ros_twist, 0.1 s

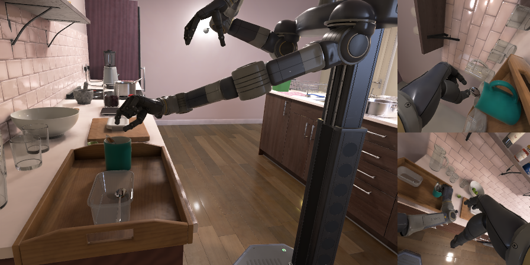R 469 46 409, 0 0 -100, 100 0 0, 96, tips 15 -12 123, 21 106 124, 4 106 125, -13 107 122, -28 104 102. L 726 162 150, 47 69 -55, -75 -1 -66, 6, tips 15 -32 124, 16 -61 125, 6 -43 71, -10 -41 63, -22 -40 57. Camera 589 939 361, -12 -95 -28, -99 11 5

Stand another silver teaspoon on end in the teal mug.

right_twist: {linear: {x: 0.000, y: 0.000, z: 0.000}, angular: {x: 0.00, y: 0.00, z: 0.00}}
right_gripper: {position: 0.096}
right_thumb: {thumb_x: 0.000, thumb_y: 0.000, thumb_z: 0.000}
right_index: {index_x: 0.000, index_y: 0.000, index_z: 0.000}
right_middle: {middle_x: 0.000, middle_y: 0.000, middle_z: 0.000}
right_ring: {ring_x: 0.000, ring_y: 0.000, ring_z: 0.000}
right_little: {little_x: 0.000, little_y: 0.000, little_z: 0.000}
left_twist: {linear: {x: -0.046, y: 0.008, z: 0.119}, angular: {x: -0.28, y: 0.13, z: 0.16}}
left_gripper: {position: 0.006}
left_thumb: {thumb_x: 0.000, thumb_y: 0.000, thumb_z: 0.000}
left_index: {index_x: 0.000, index_y: 0.000, index_z: 0.000}
left_middle: {middle_x: 0.000, middle_y: 0.000, middle_z: 0.000}
left_ring: {ring_x: 0.000, ring_y: 0.000, ring_z: 0.000}
left_little: {little_x: 0.000, little_y: 0.000, little_z: 0.000}
